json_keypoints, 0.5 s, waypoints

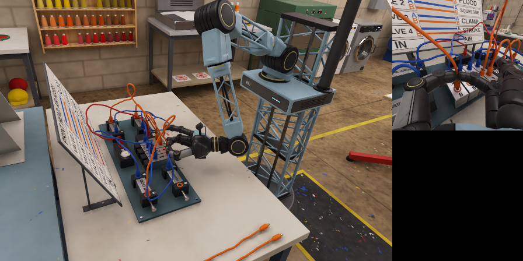R 724 135 97, 84 -52 -17, -53 -85 0, 0, tips 0 -14 158, 30 94 176, 0 9 160, -30 94 176. Base. Camera 1107 930 746, -46 -71 -54, -87 49 8
{"arm": {"points": [624.1, 197.5, 116.4, 729.8, 143.3, 96.5, 719.2, 126.3, 96.6], "thumb": [0.0, -13.5, 158.3], "index": [30.3, 94.4, 176.3], "middle": [0.0, 8.6, 160.5], "ring": [-30.3, 94.0, 176.1]}, "base": [0.0, 0.0, 0.000]}

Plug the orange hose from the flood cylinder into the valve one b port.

{"arm": {"points": [620.1, 197.3, 110.8, 725.8, 143.2, 90.6, 715.2, 126.1, 90.6], "thumb": [0.0, -3.1, 151.9], "index": [30.3, 94.7, 176.2], "middle": [0.0, -8.4, 150.0], "ring": [-30.3, 94.6, 176.2]}, "base": [-0.2, 0.0, 0.000]}
